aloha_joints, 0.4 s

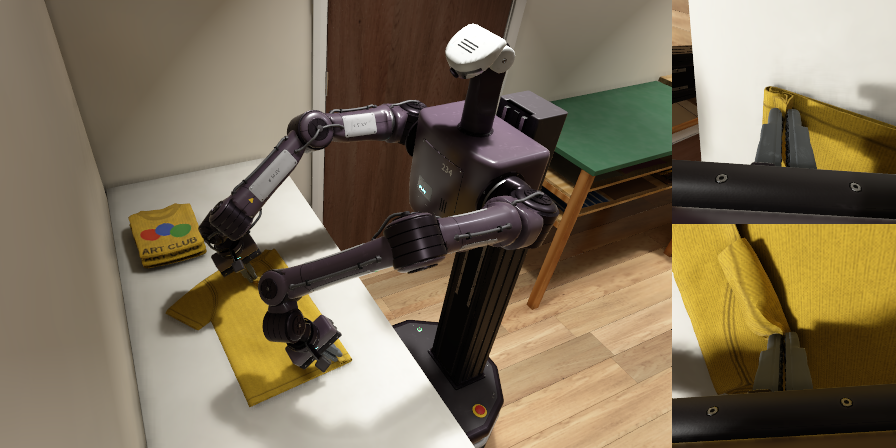R joints 101 -1 -146 46 -73 58 35, 566 -155 827, -34 -3 -94, 94 8 -34, 3. L joints 104 8 -142 65 -75 62 46, 465 158 826, -58 -4 -81, 81 6 -58, 3. Torso joints 653. Base. Camera 779 767 1753, -35 -70 -62, -91 42 3
[1.812, 0.135, -2.480, 1.136, -1.313, 1.086, 0.808, 0.03, 1.757, -0.012, -2.540, 0.802, -1.274, 1.011, 0.613, 0.02, 0.653, 0.000, 0.000, 0.000]

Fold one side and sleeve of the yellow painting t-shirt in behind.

[1.808, 0.126, -2.491, 1.124, -1.314, 1.101, 0.798, 0.00, 1.755, -0.006, -2.532, 0.808, -1.273, 0.999, 0.617, 0.00, 0.653, 0.000, 0.000, 0.000]
